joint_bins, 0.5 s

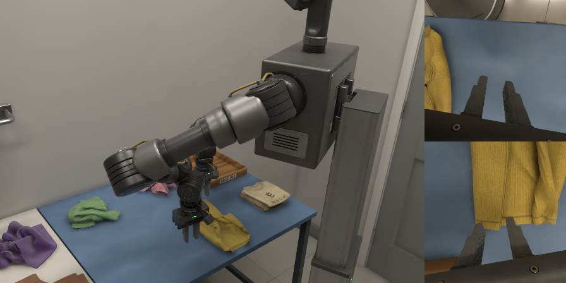R joints 49 16 -81 76 -75 -36 159, 451 -123 855, 0 0 -100, 30 96 0, 31. L joints 60 35 -109 118 -58 -40 132, 320 191 901, 5 -12 -99, 52 85 -7, 24. Torso joints 944. Base. Camera -244 1152 1755, 42 -81 -41, -88 -48 4

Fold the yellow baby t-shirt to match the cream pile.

122 122 127 102 148 129 114 73 128 128 128 128 128 128 128 56 128 128 128 128
